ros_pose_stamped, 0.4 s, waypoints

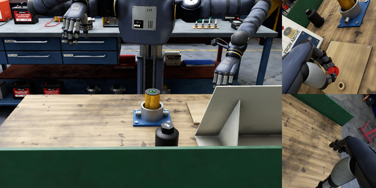R 471 -190 290, 0 0 -100, 100 0 0, 96, tips 15 -12 123, 21 106 124, 4 106 125, -13 107 122, -28 104 102. L 406 377 95, 6 -3 -100, -89 46 -7, 13, tips 15 -32 124, 21 -59 126, 4 -60 127, -13 -52 122, -27 -54 109. Camera 1455 265 551, -88 -18 -43, -21 98 1
right_pose: {position: {x: 0.4713, y: -0.1901, z: 0.2900}, orientation: {x: 0.707, y: 0.707, z: 0.000, w: 0.000}}
right_gripper: {position: 0.0960}
right_thumb: {thumb_x: 0.0149, thumb_y: -0.0120, thumb_z: 0.1231}
right_index: {index_x: 0.0211, index_y: 0.1056, index_z: 0.1242}
right_middle: {middle_x: 0.0039, middle_y: 0.1063, middle_z: 0.1253}
right_ring: {ring_x: -0.0125, ring_y: 0.1067, ring_z: 0.1216}
right_little: {little_x: -0.0281, little_y: 0.1043, little_z: 0.1022}
left_pose: {position: {x: 0.4056, y: 0.3771, z: 0.0952}, orientation: {x: -0.519, y: 0.854, z: -0.028, w: 0.019}}
left_gripper: {position: 0.0127}
left_thumb: {thumb_x: 0.0150, thumb_y: -0.0318, thumb_z: 0.1239}
left_index: {index_x: 0.0212, index_y: -0.0591, index_z: 0.1255}
left_middle: {middle_x: 0.0038, middle_y: -0.0600, middle_z: 0.1270}
left_ring: {ring_x: -0.0128, ring_y: -0.0521, ring_z: 0.1220}
left_little: {little_x: -0.0273, little_y: -0.0540, little_z: 0.1094}

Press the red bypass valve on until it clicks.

right_pose: {position: {x: 0.4723, y: -0.1901, z: 0.2895}, orientation: {x: 0.707, y: 0.707, z: 0.000, w: 0.000}}
left_pose: {position: {x: 0.4522, y: 0.2927, z: 0.1303}, orientation: {x: -0.519, y: 0.854, z: -0.028, w: 0.018}}
left_gripper: {position: 0.0001}
left_thumb: {thumb_x: 0.0159, thumb_y: -0.0432, thumb_z: 0.1206}
left_index: {index_x: 0.0204, index_y: -0.0509, index_z: 0.1226}
left_middle: {middle_x: 0.0044, middle_y: -0.0525, middle_z: 0.1238}
left_ring: {ring_x: -0.0128, ring_y: -0.0525, ring_z: 0.1216}
left_little: {little_x: -0.0272, little_y: -0.0539, little_z: 0.1094}
